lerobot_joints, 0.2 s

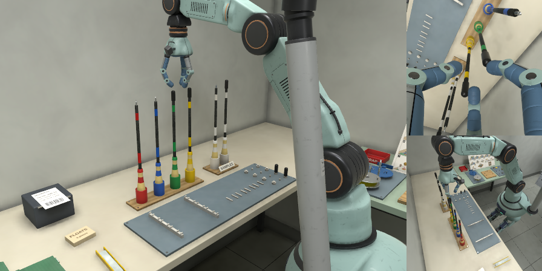R joints -1 19 52 -1 97 2, 525 10 392, 1 -1 -100, 100 -1 1, 37, tips 0 -26 146, 23 13 147, -23 13 146. Torso joints 161. Base. Camera -342 762 603, 67 -67 -33, -71 -71 1
{"j1.pos": -1.3, "j2.pos": 19.3, "j3.pos": 52.3, "j4.pos": -0.6, "j5.pos": 96.9, "j6.pos": 2.0, "grip.pos": 26, "thumb_x.pos": 0.0, "thumb_y.pos": -26.3, "thumb_z.pos": 146.1, "index_x.pos": 22.9, "index_y.pos": 13.4, "index_z.pos": 146.7, "middle_x.pos": -22.8, "middle_y.pos": 13.1, "middle_z.pos": 146.3, "t1.pos": 160.8, "forward.pos": 0.0, "left.pos": 0.0, "turn_left.pos": 0.0}

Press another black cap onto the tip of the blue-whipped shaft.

{"j1.pos": 3.2, "j2.pos": 14.8, "j3.pos": 61.4, "j4.pos": 0.6, "j5.pos": 93.7, "j6.pos": 3.6, "grip.pos": 26, "thumb_x.pos": 0.0, "thumb_y.pos": -27.2, "thumb_z.pos": 146.2, "index_x.pos": 23.2, "index_y.pos": 13.8, "index_z.pos": 146.6, "middle_x.pos": -23.3, "middle_y.pos": 13.2, "middle_z.pos": 146.2, "t1.pos": 160.8, "forward.pos": -0.2, "left.pos": -0.1, "turn_left.pos": 0.0}
